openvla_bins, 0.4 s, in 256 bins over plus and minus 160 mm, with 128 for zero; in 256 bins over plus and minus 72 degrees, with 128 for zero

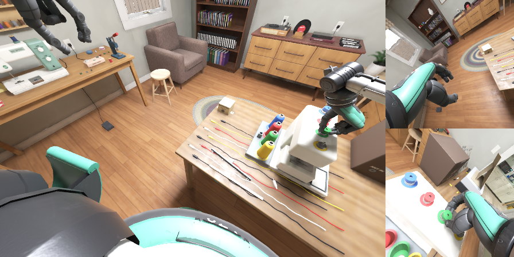R 505 4 481, 2 64 77, 93 27 -24, 18, tips 9 29 123, 23 63 125, 8 61 124, -10 43 56, -22 42 51. L -271 -198 291, 6 53 84, -34 81 -48, 40, tips 15 -19 125, 24 -74 126, 6 -74 125, -10 -40 66, -21 -40 59. Base. Head 20 48. Camera 643, -2 -64 -77

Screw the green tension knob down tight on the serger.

128 128 127 128 128 128 54 112 96 143 132 145 135 132 146 138 128 128 128 128 128 128 128 128 128 128 128 128 106 128 128 128 128 128 128 128 128 128 128 128 128 128 128 128 128 128 128 128 128
